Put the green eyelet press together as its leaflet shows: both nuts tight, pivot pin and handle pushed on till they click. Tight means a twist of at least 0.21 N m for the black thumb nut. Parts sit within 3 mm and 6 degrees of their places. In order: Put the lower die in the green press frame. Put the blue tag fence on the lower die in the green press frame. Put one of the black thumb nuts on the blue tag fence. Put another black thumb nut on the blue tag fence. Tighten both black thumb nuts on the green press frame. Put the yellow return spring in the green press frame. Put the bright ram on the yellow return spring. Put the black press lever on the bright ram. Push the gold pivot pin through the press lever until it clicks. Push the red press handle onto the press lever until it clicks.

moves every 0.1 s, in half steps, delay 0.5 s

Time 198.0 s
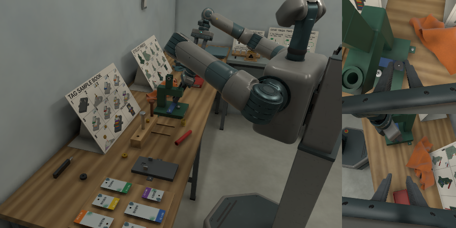C530 R540632643478593469419500559042e630603640 L509677591457590498494500600033e510578521

L513356494500508500500
L507338493500510500500
L501328491500512500500
L498326492498512499500
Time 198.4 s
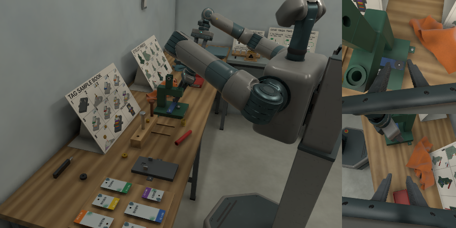C530 R540632643478593469419500559042e630603640 L510673591457590498494500600049e511575521

L496324491498512499500
R499500494500500500491 L496324491498512499500
R490512478 L498324492500512500500
R478528456 L497324489500514500500e523422463
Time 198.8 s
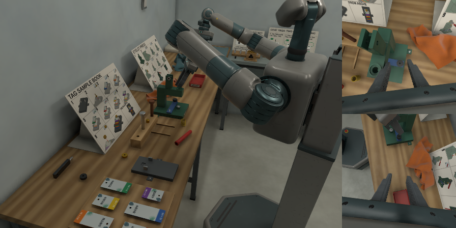C530 R540632642478593469419500559042e630603640 L512650591457590500499499600049e511561515

R458550424 L496326488500514500500e525426464
R442568397 L493334481500514500500
R430582378 L481358462500512500500
R425588371 L464390437500512500500
